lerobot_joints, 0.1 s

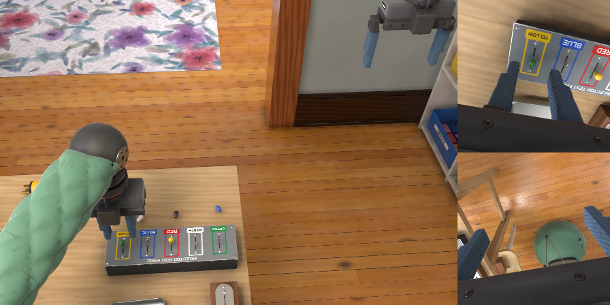R joints 100 10 -67 69 90 -116 61, 857 82 324, 0 0 -100, 0 -100 0, 110. L joints 126 79 -121 104 97 -92 24, 675 606 92, 0 0 -100, 0 -100 0, 34. Torso joints 469. Camera 145 448 830, 70 -5 -72, -7 -100 1
{"right_j1.pos": 99.5, "right_j2.pos": 9.9, "right_j3.pos": -67.4, "right_j4.pos": 69.4, "right_j5.pos": 90.3, "right_j6.pos": -115.5, "right_j7.pos": 61.4, "right_grip.pos": 100, "left_j1.pos": 125.5, "left_j2.pos": 78.7, "left_j3.pos": -120.8, "left_j4.pos": 103.9, "left_j5.pos": 97.1, "left_j6.pos": -92.1, "left_j7.pos": 23.5, "left_grip.pos": 31, "t1.pos": 469.5}

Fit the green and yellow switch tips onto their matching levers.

{"right_j1.pos": 99.5, "right_j2.pos": 9.8, "right_j3.pos": -67.4, "right_j4.pos": 69.4, "right_j5.pos": 90.3, "right_j6.pos": -115.5, "right_j7.pos": 61.4, "right_grip.pos": 100, "left_j1.pos": 125.3, "left_j2.pos": 78.7, "left_j3.pos": -120.9, "left_j4.pos": 103.9, "left_j5.pos": 97.0, "left_j6.pos": -91.9, "left_j7.pos": 23.5, "left_grip.pos": 31, "t1.pos": 469.4}
